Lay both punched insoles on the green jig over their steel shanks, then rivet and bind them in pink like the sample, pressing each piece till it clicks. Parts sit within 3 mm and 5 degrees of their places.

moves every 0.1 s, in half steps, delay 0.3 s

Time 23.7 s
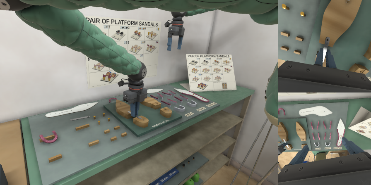C522 R553525506500600500566500575110e675439524 L496593420499600500572500570011e445475322

L501500498498500499511
hold
L501500498501500498500
hold
L500496496
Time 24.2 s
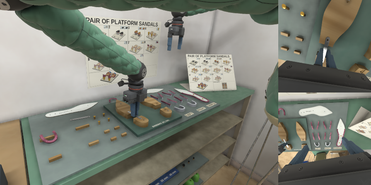C522 R553524506500600500566500575110e675439524 L496594420500600500572501570022e445475323

hold
hold
L501498498
hold
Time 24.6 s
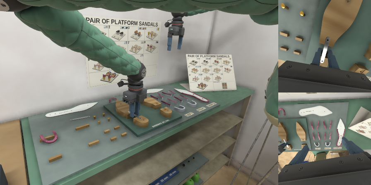C522 R553524505500600500566500575110e675439524 L496594419500600500572500570022e445475322

hold
R508502501500504500500 L501488498
R518510510500508500500 L499476497
R538528524500516500500 L494462498500496500500
R551548534500524500500 L488458497500492500500
R551568534500522500500e531554509 L468470500500482500500e497486492
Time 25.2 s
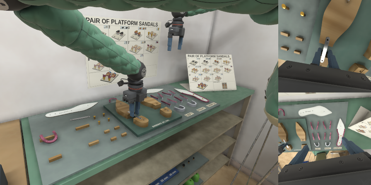C522 R554526507500600500569500573110e677440524 L496591420500600500572500570022e445474321

R537582526500516500500e514564512 L445486501500470500503
R518590514502510501500 L417496502500456500500
R502590501 L397502503500446500500
R498588495 L388500503500442500500
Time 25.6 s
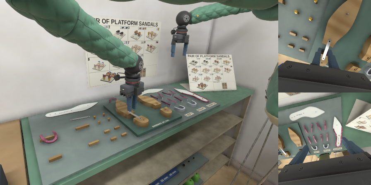C522 R564540514500600499579500562110e686451525 L489585420500600500562500579022e445470317

R500588494e463530511 L384498504500438500500e502510490
R502584496e466538510 L387496505500438500500e498506499
R503580499e472556510 L387494507501438503500e499510502
R504564500e477552508 L387496507501438503500e500516506
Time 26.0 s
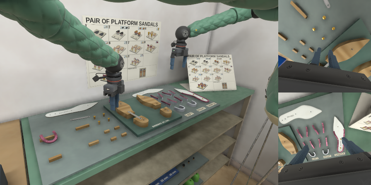C522 R564560514500600500580500560110e682459527 L466586422501600500524500597025e444472311

R503544497 L389498506500440500500e500516515
R499518497500500500500 L405504504500450500500
R500506496 L419512501501458503500
L446528499501470503500
